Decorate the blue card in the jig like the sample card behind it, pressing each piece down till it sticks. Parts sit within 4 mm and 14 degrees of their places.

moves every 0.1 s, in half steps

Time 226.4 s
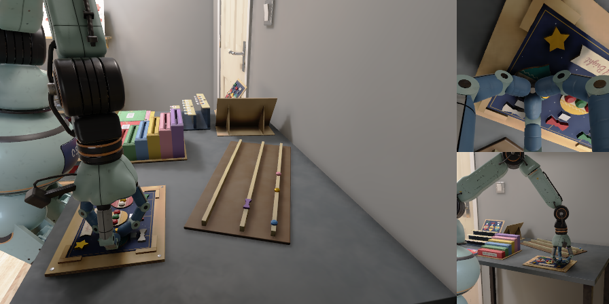C524 R451580343500600499480501598007t500488632i510506632m490506632e421451390

Rt500494500i505503500m495503500
R500500500t500493500i507504500m494503500
R498496501t500496500i505503500m496502500
R498492501
R500488500i500500501
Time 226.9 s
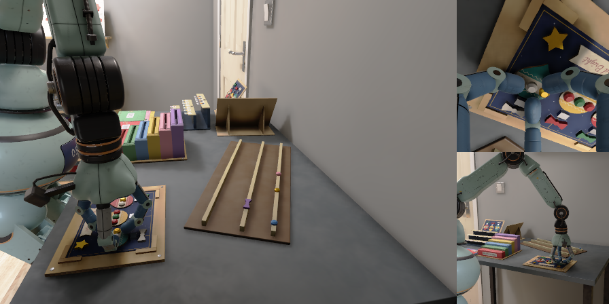C524 R451580343500600499480501598020t500482632i516510632m485509632e421451391

R502480499i499499500
R503472501
R514462508
R530454514501498502500
R550452523500496500500
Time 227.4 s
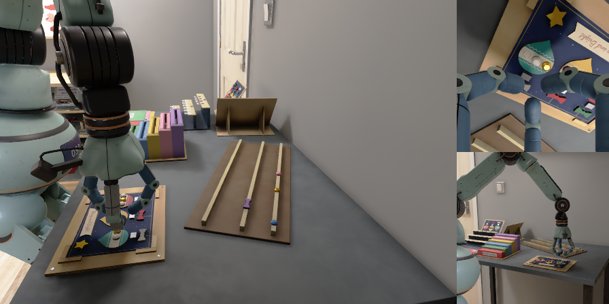C524 R456570345500600499479501598020t500482632i515509633m484509632e419447394

R562460532500496500500
R575474538500496500500
R585490541502496499500
R592504546502496499500
R595512547500496500500
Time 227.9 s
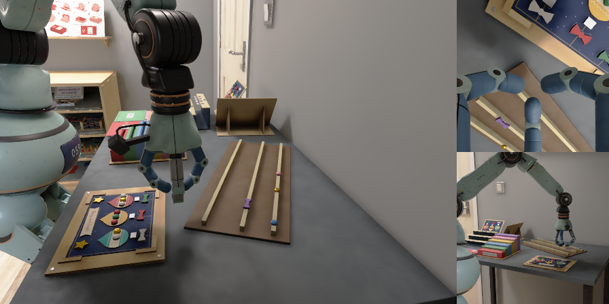C524 R478566356500600499476500597020t500482632i515509633m484509632e426449401

R596514548500496500500
R595510547502496499500
R594506545502496499500
R595502547499496498500
R593500548499496498500
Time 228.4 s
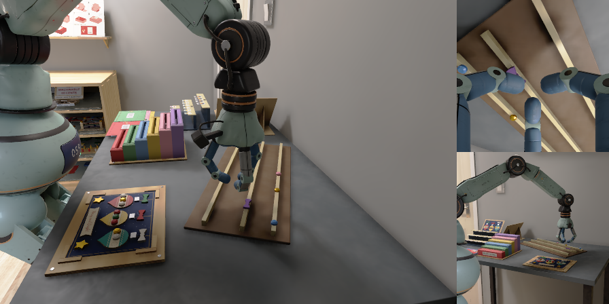C524 R504567369499600499472501596020t500482632i515509633m484509632e439461407

R592500546502494499500
R582500541
R572502535501496497500
R552502526
R537500517
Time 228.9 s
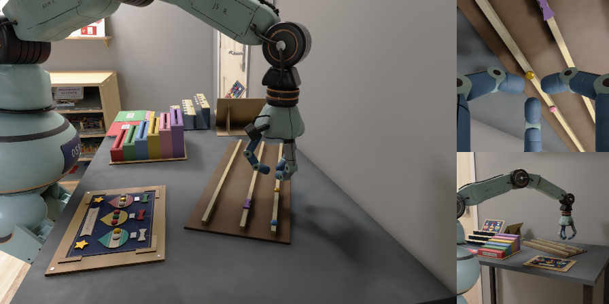C524 R522568378500600500469500595020t500482632i515509633m484509632e448476410

R520500509
hold
hold
hold
R500520500
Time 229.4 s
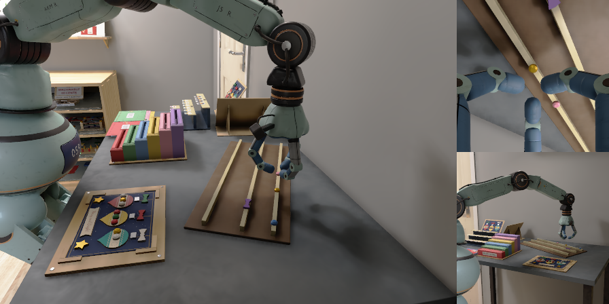C524 R525568379500600500469500595020t500482632i515509633m484509632e449479411

R500540500
R500544500
R500532500
R500522500
R500514500
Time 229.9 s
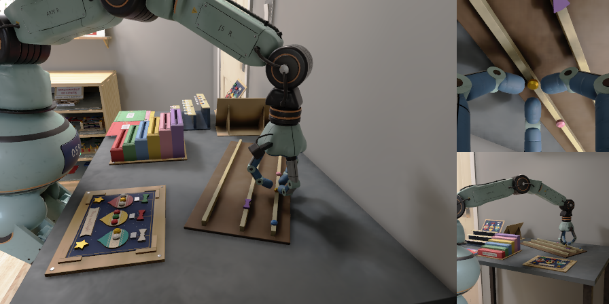C524 R525577379500600500469500595020t500482632i515509633m484509632e450484410

R500510500
R500510500
hold
hold
hold
Rt500505500i496498500m504498500
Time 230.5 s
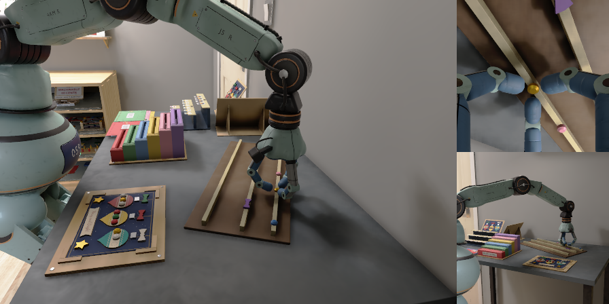C524 R525579379500600500469500595020t500482632i515509633m484509632e450485410

hold
Ri496498500m504498500
Rt500504500i496497500m504498500
Rt500504500i496497500m504498500
Rt500504500i496497500m504498500
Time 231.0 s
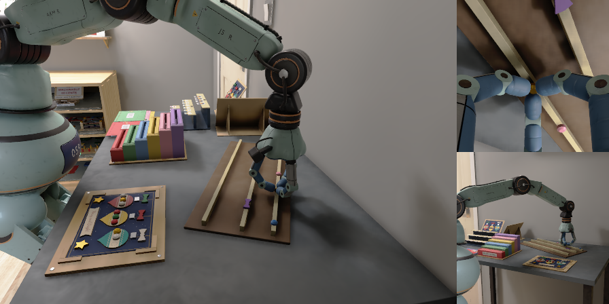C524 R525578379500600500469500595007t500489633i510506633m490506633e450485410

Rt500499500i499500499m500499500
Rt500502498i496498496m503498497
Rt500503497i494497495m504497496
Ri495497497m504498497
hold
Ri495497497m505498497
Rt500504498i494496496m505497496
Rm506497496
Rt500505497i493496495m507496495
R500500500i492495494
R500494500m508496494
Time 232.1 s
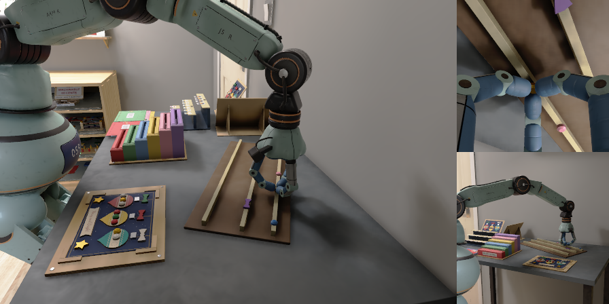C524 R525578379500600500469500595006t500489632i510506632m490506632e450484410

R500486500i493496495m507496495
R500476500t500504497i495497496m505497496
R493468497
R481460488i495497497
R463456478498502501500
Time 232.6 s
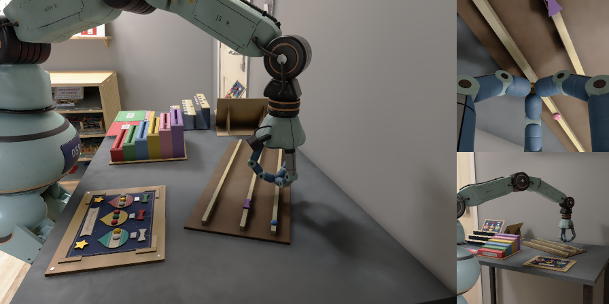C524 R524573378500600500469500595006t500489633i510505632m490506632e449478410

R442456468498504501500
R425464460501504502500
R414478453501504502500
R409492448500504500500i494497496m506496496
R406500448500504500500i495497496m505496496
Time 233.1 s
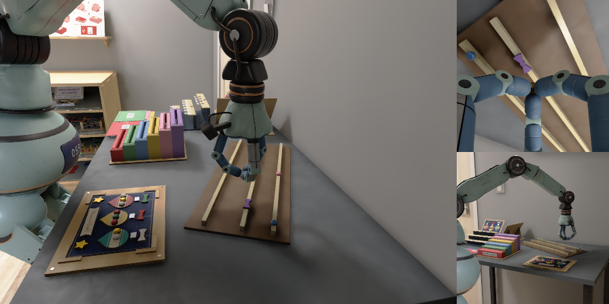C524 R503564367501600500472501596006t500489633i509505632m491506632e438460407

R406504448501504502500i495497497
R406506448499504503500
R406506448498504501500
R406506448500504500500
R406510448501504502500
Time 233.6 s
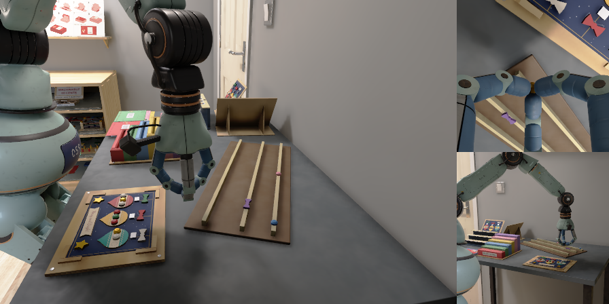C524 R477565353501600500476500597006t500489633i509505633m490506632e427450400

R406514448499506503500
R413516451
R421518457498504501500
R439520467
R459516476500502500500
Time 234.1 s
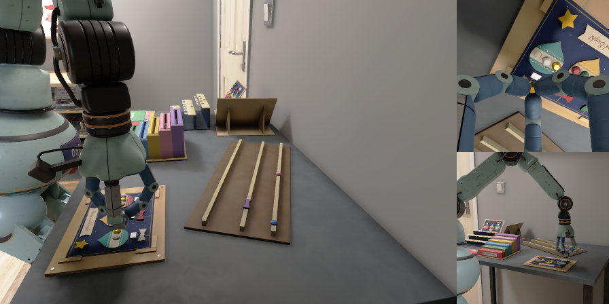C524 R455570341500600499480501598006t500489633i509505633m490506632e419448393

R474510485
hold
hold
hold
hold
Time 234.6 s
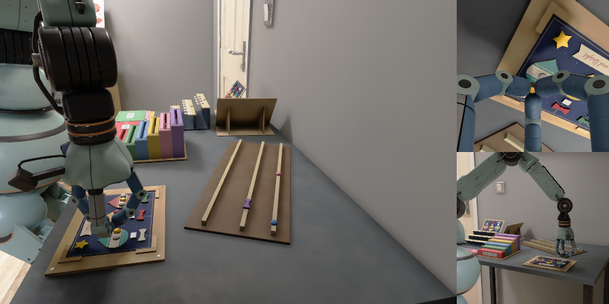C524 R452571339500600500480501598006t500489633i509505633m490506632e418448391

R500518500
R498534501
R499538503
R499530503
R500520500
